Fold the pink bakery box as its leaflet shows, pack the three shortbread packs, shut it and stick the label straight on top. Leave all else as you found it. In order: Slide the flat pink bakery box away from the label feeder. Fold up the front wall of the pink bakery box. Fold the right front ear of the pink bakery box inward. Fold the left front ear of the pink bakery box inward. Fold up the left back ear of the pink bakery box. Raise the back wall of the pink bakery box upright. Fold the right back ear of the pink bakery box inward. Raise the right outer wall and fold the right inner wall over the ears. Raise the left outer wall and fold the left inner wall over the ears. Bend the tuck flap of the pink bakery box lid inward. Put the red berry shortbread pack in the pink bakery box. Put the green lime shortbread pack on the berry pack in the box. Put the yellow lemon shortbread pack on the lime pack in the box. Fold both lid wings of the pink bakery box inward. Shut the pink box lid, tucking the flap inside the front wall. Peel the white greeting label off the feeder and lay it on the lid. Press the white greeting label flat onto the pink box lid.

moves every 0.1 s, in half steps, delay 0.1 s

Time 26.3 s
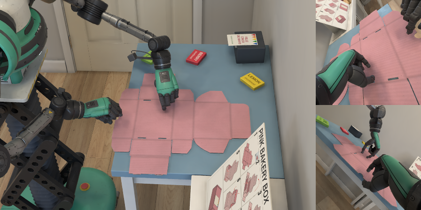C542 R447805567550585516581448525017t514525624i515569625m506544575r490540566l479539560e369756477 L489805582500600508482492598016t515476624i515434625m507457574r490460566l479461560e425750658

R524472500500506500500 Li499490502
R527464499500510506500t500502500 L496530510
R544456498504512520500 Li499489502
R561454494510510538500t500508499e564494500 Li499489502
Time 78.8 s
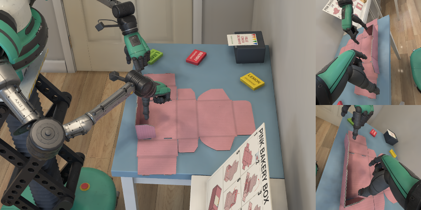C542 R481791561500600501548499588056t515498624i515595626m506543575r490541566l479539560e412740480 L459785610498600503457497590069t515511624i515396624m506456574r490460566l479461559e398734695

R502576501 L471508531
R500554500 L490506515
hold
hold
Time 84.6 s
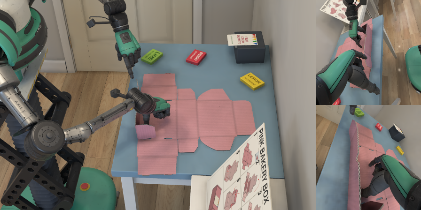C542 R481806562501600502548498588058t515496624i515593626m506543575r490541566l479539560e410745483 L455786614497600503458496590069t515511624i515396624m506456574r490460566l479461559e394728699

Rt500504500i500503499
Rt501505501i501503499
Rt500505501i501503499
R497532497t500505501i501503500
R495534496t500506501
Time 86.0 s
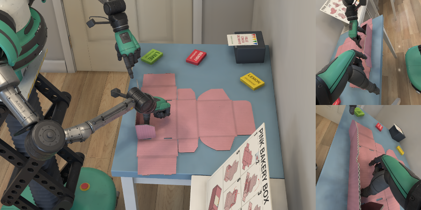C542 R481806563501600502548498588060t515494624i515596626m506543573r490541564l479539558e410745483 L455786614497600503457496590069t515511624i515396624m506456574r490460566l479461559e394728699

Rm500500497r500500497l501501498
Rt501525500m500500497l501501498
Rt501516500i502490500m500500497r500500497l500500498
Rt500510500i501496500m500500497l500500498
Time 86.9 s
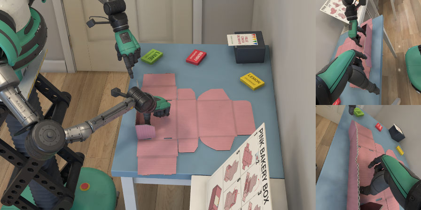C542 R481805562501600501548498587045t516505625i515586626m506544565r490541558l478541552e410745483 L455786614497600503458496590069t515511624i515396624m506456574r490460566l479461559e394728699

Ri500507500m500500504r500500503l501499503
Rt499495500m500500504r500500503l501499503
Ri500508500m500500503r500500503
Rm500500503l500500502
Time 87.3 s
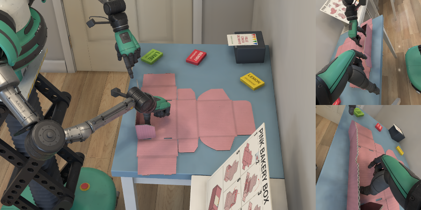C542 R481805563501600502548498587044t516505625i515585627m506544570r490541562l479540556e410745483 L455786614497600503458496590069t515511624i515396624m506456574r490460566l479461559e394728699

Rr500499502
Rt499494500i500509499l500500501
Rm500500501l500500501
Rr500500501
hold
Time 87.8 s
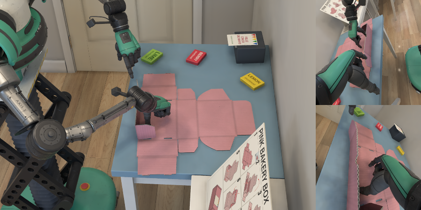C542 R481805563501600501548499588050t515504625i514592626m506544572r490540564l478540558e411745484 L455786615497600503457496590069t515511624i515396624m506456574r490460566l479461559e394728699

Rm500500501
hold
hold
hold
Rr500500501l501500501
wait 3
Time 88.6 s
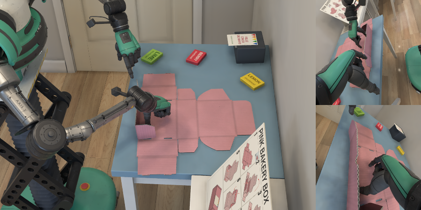C542 R481805563500600500548499588049t515504625i514593626m506544573r490540565l479540559e411745484 L455786615497600503457496590069t515511624i515396624m506456574r490460566l479461559e394728699

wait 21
L503550500498502499500
L502592501
L508594507497500497500
L523556510495496496500
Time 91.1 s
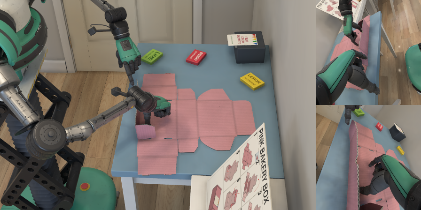C542 R481805563500600500548499588049t515504625i514593626m506544573r490540565l479540559e411745484 L455799615498600502458498591069t515511624i515396624m506456574r490460566l479461559e393733697

L544524507495486496500
L558508497496476499500
L558496476497464497500
L548492454497452497500
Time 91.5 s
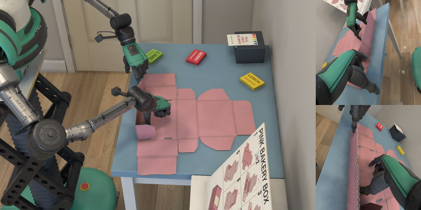C542 R481805563500600500548499587049t515504625i514593626m506544573r490540565l479540559e411745484 L464801615500600499445501584069t515511624i516398625m506456574r490460566l479461559e394739694

R494538489503500500500 L526484436500440500500
L512480434505434504500i499497499
L504482453505454504500
L504492477502480501500i500497499
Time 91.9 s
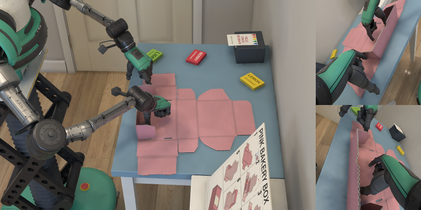C542 R481805563501600501549499587050t515504625i514593626m506544573r490540565l479540559e411745484 L468798604499600499417500556069t515511624i515397624m506456574r490460566l479461559e394752683

hold
Li500498499
hold
Li501498499
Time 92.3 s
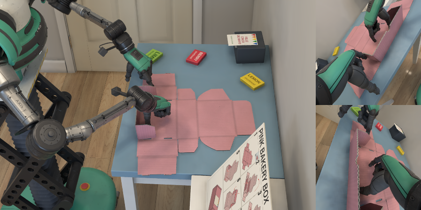C542 R481805563501600500549499587050t515504625i514593626m506544573r490540565l479540559e411745484 L468798603500600499417500555069t515511624i514396624m506456574r490460566l479461559e394752682

L503500497502500501500
L505502497i501500500
L507502495i501502501
Li501503501
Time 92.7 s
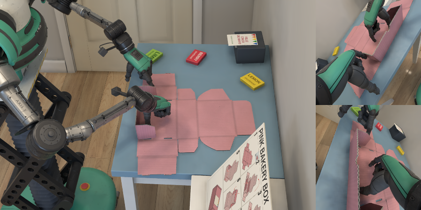C542 R481805563501600500549499587050t515504625i515593626m506544573r490540565l479540559e411745484 L468798603499600500416500555069t515511624i515396624m506456574r490460566l479461559e394752682

L504502495i501504501
Li500505501
Li500504501
Li500504501
Li501503501
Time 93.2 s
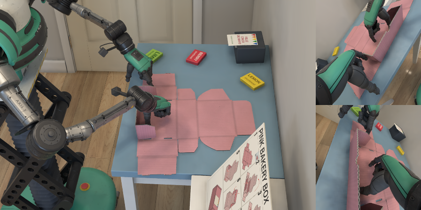C542 R481805563501600500549499587050t515504625i515593626m506544573r490540565l479540559e411745484 L468798603499600500416500555066t515511624i515403625m506456574r490460566l479461559e394753682

Li501503501
Li501503501
hold
hold
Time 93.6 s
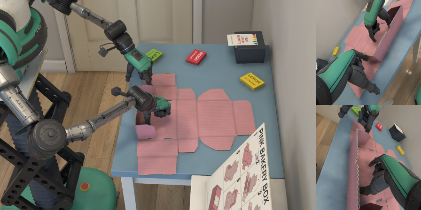C542 R481805563501600500549499587050t515504625i515593626m506544573r490540565l479540559e411745484 L468798603499600500416500555064t515511624i516407627m506456574r490460566l479461559e394753682

hold
Li500499500
Li500498500
hold
Li500498499
Li500498499
Li500497499
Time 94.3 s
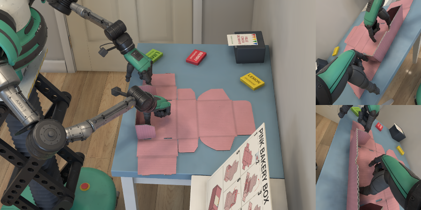C542 R481805563501600500549499587050t515504625i514593626m506544573r490540565l479540559e411745484 L468798603499600500416500555064t515510624i516406626m506456574r490460566l479461559e394753682

hold
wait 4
Li499499500
hold
hold
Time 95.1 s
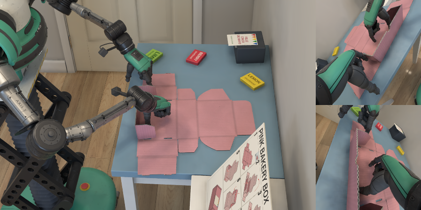C542 R481805563501600500549499587050t515504625i515593626m506544573r490540565l479540559e411745484 L468798603499600500416500555065t515511624i515404626m506456574r490460566l479461559e394753682

hold
Li501499500
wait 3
Li501499499
Li501498499
hold
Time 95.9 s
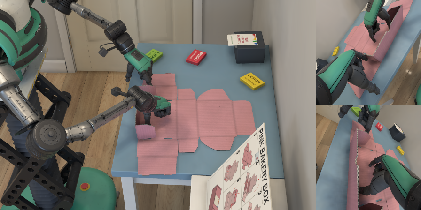C542 R481805563501600500549499587050t515504625i515593626m506544573r490540565l479540559e411745484 L468798603499600500416500555065t515511624i516405626m506456574r490460566l479461559e394753682

hold
Li500499500
Li500500501
Li500501500
Li500502500
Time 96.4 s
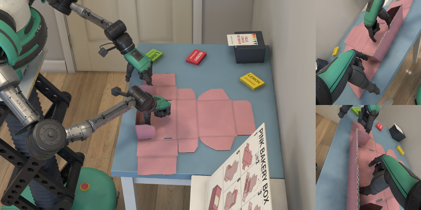C542 R481805563501600500549499587050t515504625i515593626m506544573r490540565l479540559e411745484 L468798603499600500416500555066t515511624i516402626m506456574r490460566l479461559e394753682

hold
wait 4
Li500500501
hold
Li500501500
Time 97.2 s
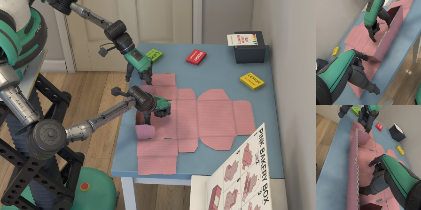C542 R481805563501600500549499587050t515504625i515593626m506544573r490540565l479540559e411745484 L468798603499600500416500555065t515511624i515404627m506456574r490460566l479461559e394753682

Li500500499
Li500498499
Li500495499
hold
